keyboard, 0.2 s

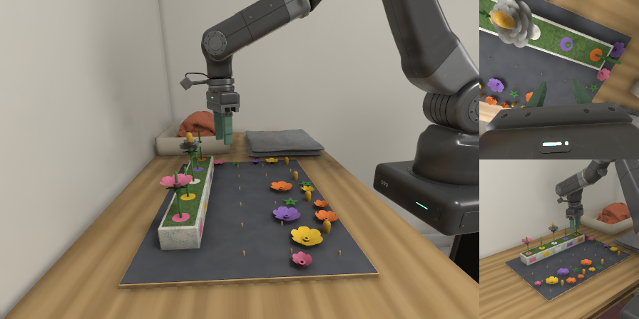R -48 167 672, 0 100 0, -42 0 91, 51. Camera 309, -1 33 95, 100 3 0

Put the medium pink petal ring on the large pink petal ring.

> a2 f14 w44 e1
